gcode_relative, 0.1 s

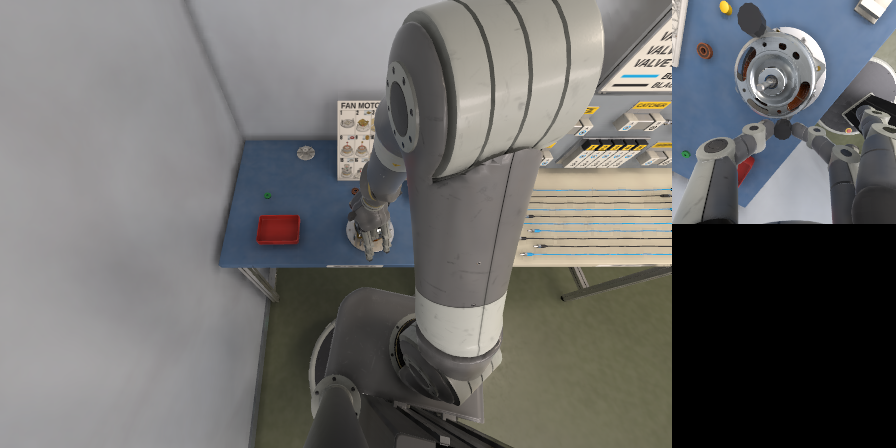R 397 171 138, 10 9 -99, -76 -64 -14, 20, tips 0 -25 176, 30 102 173, 0 19 177, -30 100 174. Base. Camera 2 171 873, 46 10 -88, 21 -98 0

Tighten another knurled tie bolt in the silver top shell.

G91 G1 X0.1 Y0.4 Z0.0 A0.0 B0.0 C-0.2 S5.3
